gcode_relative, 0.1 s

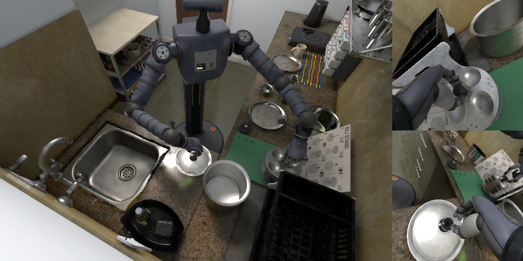R 494 -169 102, 0 0 -100, 0 100 0, 16, tips 15 32 125, 21 62 125, 4 62 125, -13 62 121, -27 64 109. L 707 240 181, 0 0 -100, -84 55 0, 25, tips 15 -27 124, 24 -67 125, 5 -67 125, -10 -40 58, -21 -40 52. Base. Camera 1012 -303 1028, -56 16 -81, 26 96 1

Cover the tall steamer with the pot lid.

T1 G91 G1 X0.0 Y0.0 Z0.0 A0.0 B0.0 C0.0 S15.7
T2 G91 G1 X0.0 Y0.0 Z0.0 A0.0 B0.0 C0.0 S11.0
